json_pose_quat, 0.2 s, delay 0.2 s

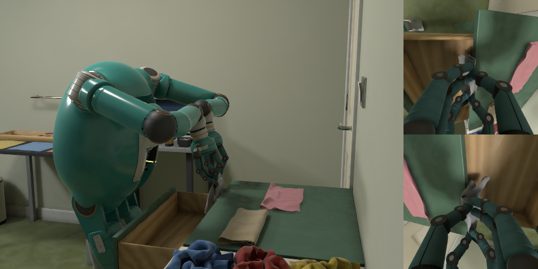R 380 -39 880, 29 9 -95, -96 0 -29, 0, tips 0 -6 146, 12 7 146, -12 7 148. L 380 43 882, 30 -11 -95, 95 0 30, 0, tips 0 6 145, 12 -5 147, -12 -1 147. Base. Camera 758 -1509 1299, -27 95 -17, 96 27 -1
{"right": {"position": [0.380, -0.039, 0.880], "rotation": [0.134, -0.704, 0.694, -0.072], "gripper": 0.000, "thumb": [0.000, -0.006, 0.146], "index": [0.012, 0.007, 0.146], "middle": [-0.012, 0.007, 0.148]}, "left": {"position": [0.380, 0.043, 0.882], "rotation": [0.145, 0.705, 0.690, 0.069], "gripper": 0.000, "thumb": [0.000, 0.006, 0.145], "index": [0.012, -0.005, 0.147], "middle": [-0.012, -0.001, 0.147]}, "base": [0.000, 0.000, 0.000]}

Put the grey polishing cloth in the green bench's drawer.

{"right": {"position": [0.383, -0.038, 0.868], "rotation": [0.156, -0.701, 0.690, -0.092], "thumb": [0.000, 0.008, 0.139], "index": [0.012, -0.002, 0.142], "middle": [-0.012, -0.006, 0.142]}, "left": {"position": [0.382, 0.045, 0.870], "rotation": [0.164, 0.703, 0.686, 0.091], "thumb": [0.000, -0.007, 0.139], "index": [0.012, 0.005, 0.142], "middle": [-0.012, 0.010, 0.142]}}
